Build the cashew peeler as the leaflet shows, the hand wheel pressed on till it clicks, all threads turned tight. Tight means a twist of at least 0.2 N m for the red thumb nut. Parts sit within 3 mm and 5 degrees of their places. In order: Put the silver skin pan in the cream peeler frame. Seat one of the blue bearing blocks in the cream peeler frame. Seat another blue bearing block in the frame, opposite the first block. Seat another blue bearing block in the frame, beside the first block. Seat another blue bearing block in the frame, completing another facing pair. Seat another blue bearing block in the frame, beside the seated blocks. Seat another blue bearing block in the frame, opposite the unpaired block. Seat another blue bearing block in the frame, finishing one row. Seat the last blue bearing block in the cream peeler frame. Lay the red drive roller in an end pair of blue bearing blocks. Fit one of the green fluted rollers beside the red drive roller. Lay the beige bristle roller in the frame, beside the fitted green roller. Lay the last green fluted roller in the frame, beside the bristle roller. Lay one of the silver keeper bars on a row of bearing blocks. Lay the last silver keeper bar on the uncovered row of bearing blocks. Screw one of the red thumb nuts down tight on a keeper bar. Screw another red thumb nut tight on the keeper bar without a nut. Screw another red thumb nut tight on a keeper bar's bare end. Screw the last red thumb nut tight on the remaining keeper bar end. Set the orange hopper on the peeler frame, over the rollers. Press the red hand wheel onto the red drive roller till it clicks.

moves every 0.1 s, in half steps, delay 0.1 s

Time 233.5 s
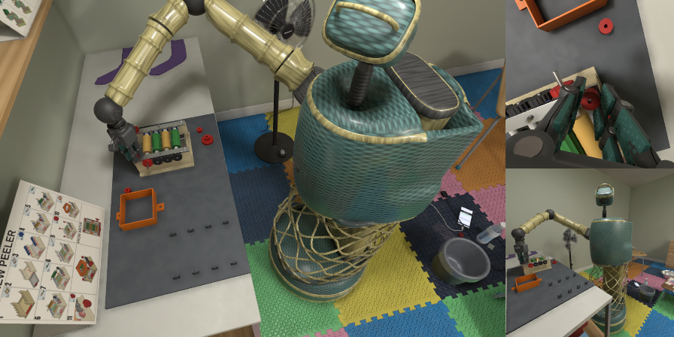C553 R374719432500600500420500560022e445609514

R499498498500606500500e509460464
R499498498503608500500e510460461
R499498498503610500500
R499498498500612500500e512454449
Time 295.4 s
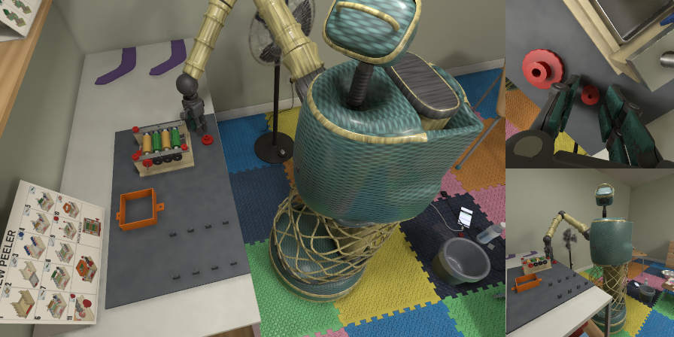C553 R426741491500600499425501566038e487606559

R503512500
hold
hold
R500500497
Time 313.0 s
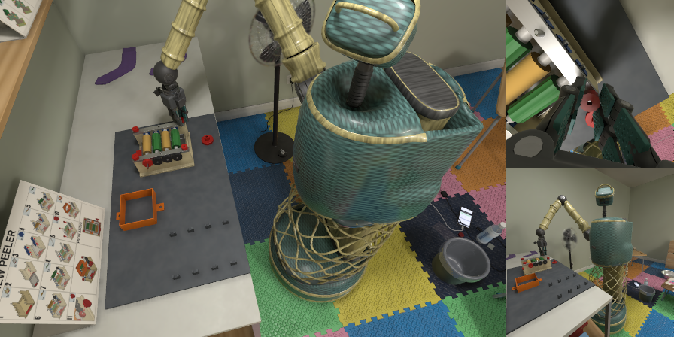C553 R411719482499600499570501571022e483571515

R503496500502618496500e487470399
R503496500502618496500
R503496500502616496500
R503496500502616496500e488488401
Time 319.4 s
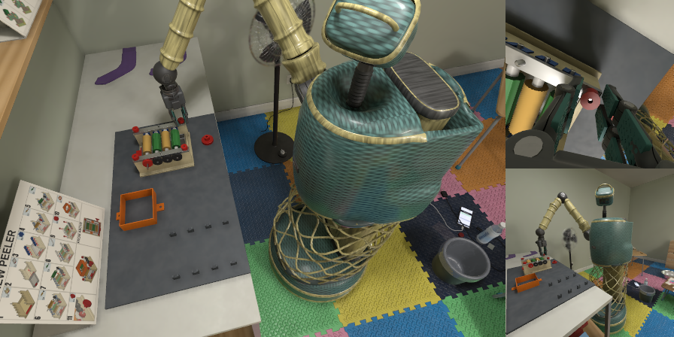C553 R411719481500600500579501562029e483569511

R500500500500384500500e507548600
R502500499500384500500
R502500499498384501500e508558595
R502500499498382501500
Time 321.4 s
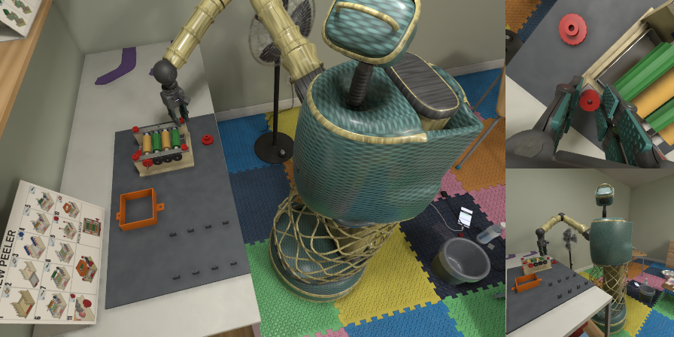C553 R411719482500600499423499436029e486612563

R500498497502602499500e498460473
R502498499502604499500
R502498499502606499500e499454464
R502498499502608499500
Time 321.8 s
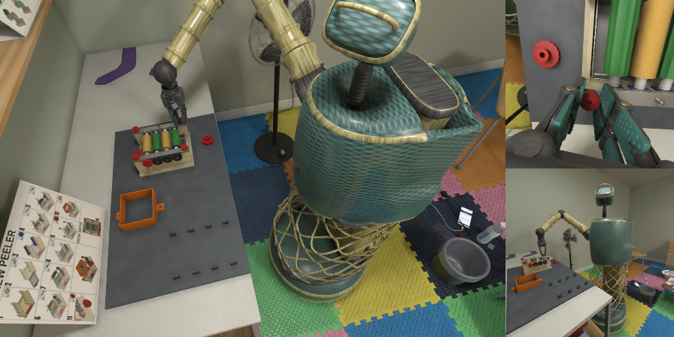C553 R411719482500600499402500518022e486601555

R502498499502608499500e498448453
R502498499500610497500
R502498499500612497500e495442440
R502498499502614496500
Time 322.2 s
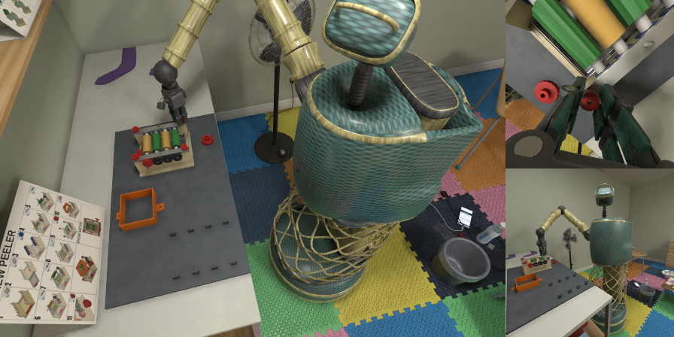C553 R411719482499600499448500586022e486589544

R502498499502616496500e492440424
R502498499500618497500
R502498499500618497500e492442411
R503498497500618497500e491448407
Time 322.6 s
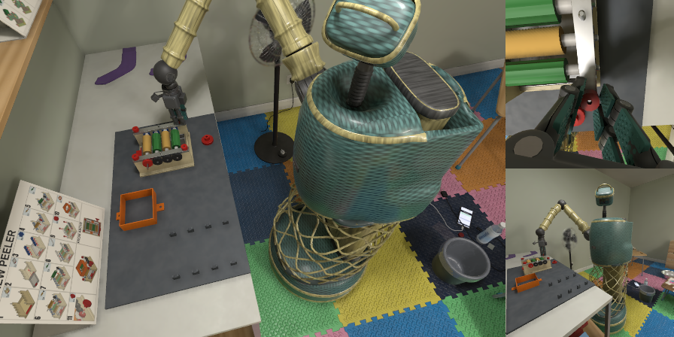C553 R411719482499600499534501594022e484576526

R503498497500618497500
R503498497502618496500e489458398
R502498499502616496500
R500498497502616496500e487468396
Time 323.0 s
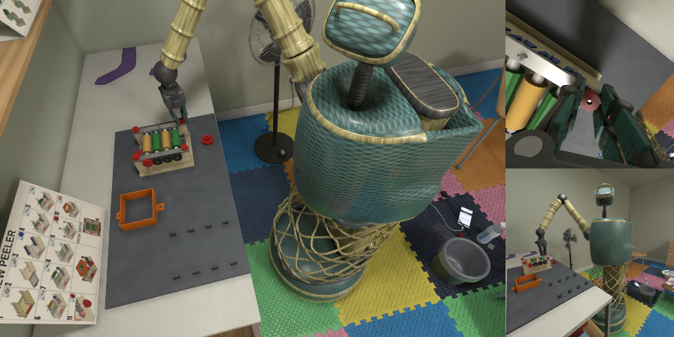C553 R411719482499600499591501542022e483569510

R500496497503618497500
R500496497503618497500e487480396
R500496497502602496500
R500496497500556497500
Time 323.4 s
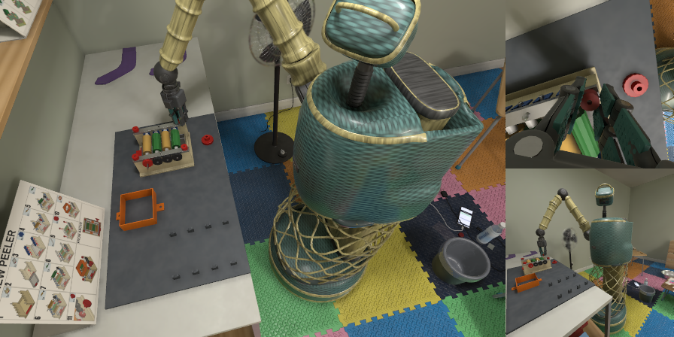C553 R411719482499600499590500456022e481563488

R500496497502516499500
hold
hold
R502498499500500500500
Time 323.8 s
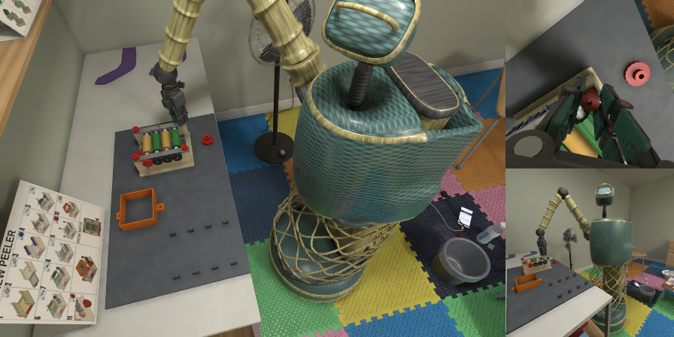C553 R411719482500600500582500442022e480562482

hold
hold
hold
R500498497500448500510
R500496497500398500508e511510586
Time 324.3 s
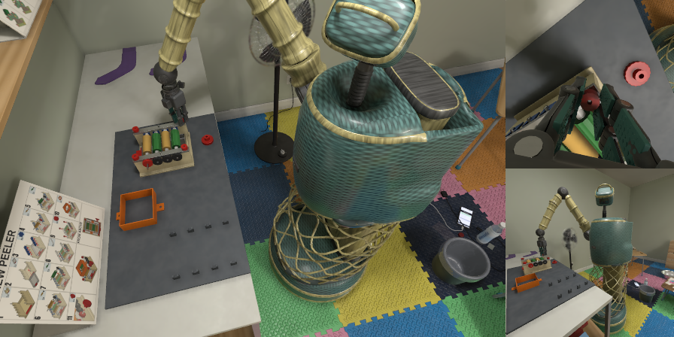C553 R411719482500600500581500442022e480562481

R502496499498380501500
R500500500498380501500
R499502498500382500500e510532603
R499500498498382501500
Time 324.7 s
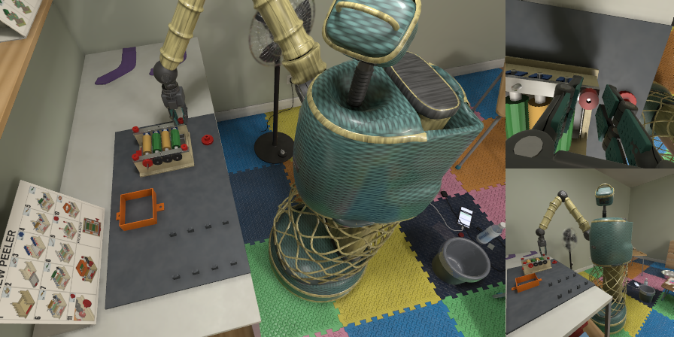C553 R412719482500600500598500521030e482565501

R500498500498384501500
R502500499498384501500e507548600
R500500497500382500500
R500500500500382500500e506560593
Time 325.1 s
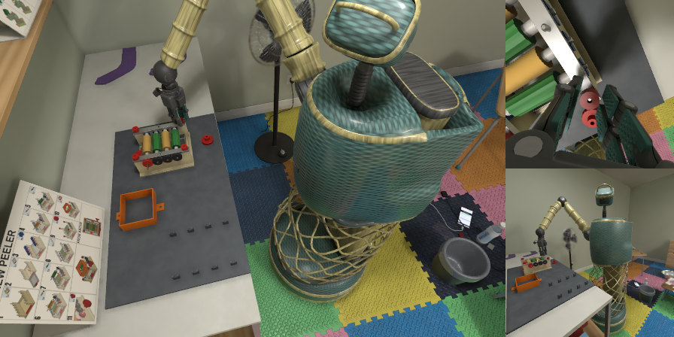C553 R411719481500600499534501594030e484578529

R500500500498384501500
R502500499498384501500e506564580
R500500497498386501500
R500500497498388501500e503560560
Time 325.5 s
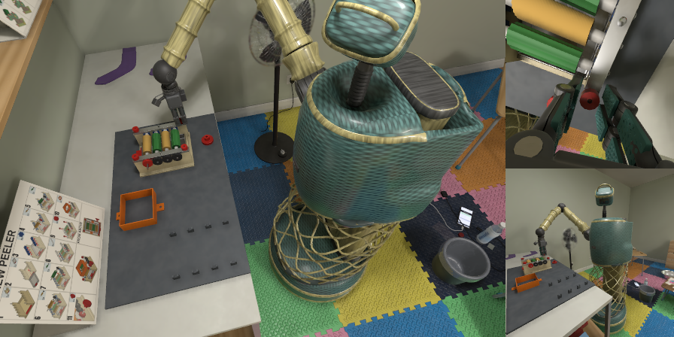C553 R411719482500600499457500590030e486588543

R502500499501390502500e502558553
R503500500501392502500
R500500500498394501500e502550540
R499500498498394501500
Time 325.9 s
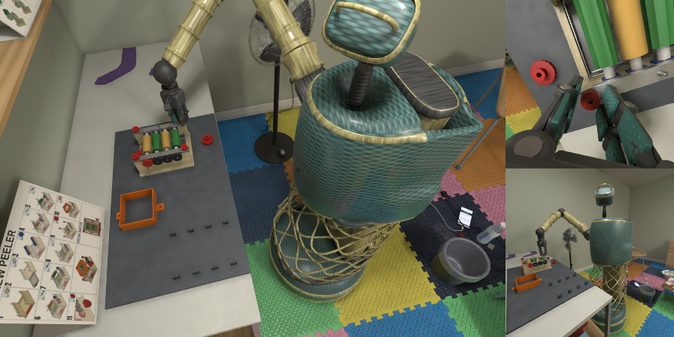C553 R411719482500600500402500518030e486603557

R502500499498396501500e500546531
R502500499500396500500
R500500500500410500500e499536521
R499500498498450501500
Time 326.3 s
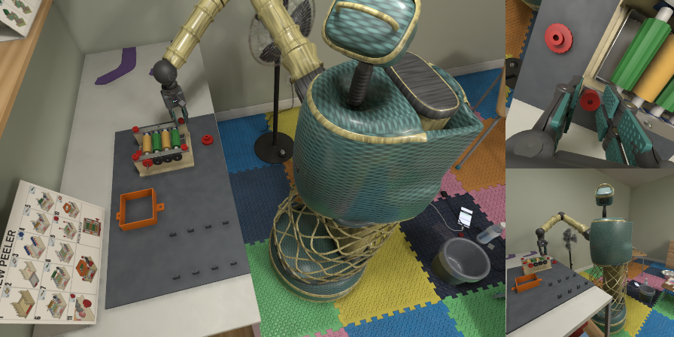C553 R411719482500600500413500450030e486610561

hold
hold
R503498497502544499470
R502498499502588499500e498466478
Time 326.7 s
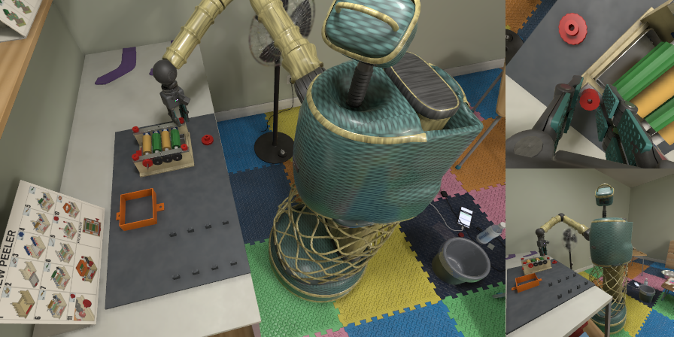C553 R411719482500600499426499432030e486613563

R500498497502602499500
R502498499502606499500e499458470
R502498499502608499500
R502498499502606499500e498452460
